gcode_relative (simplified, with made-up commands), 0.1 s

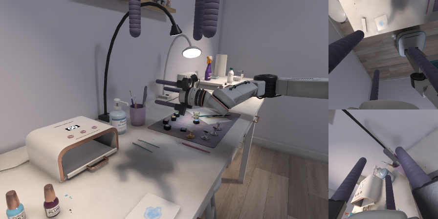R 774 66 174, 99 9 3, 9 -100 0, 80. L 495 444 372, 0 0 -100, 0 -100 0, 116. Camera 349 713 349, 50 -80 -31, -84 -54 3

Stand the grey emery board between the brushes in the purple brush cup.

M2
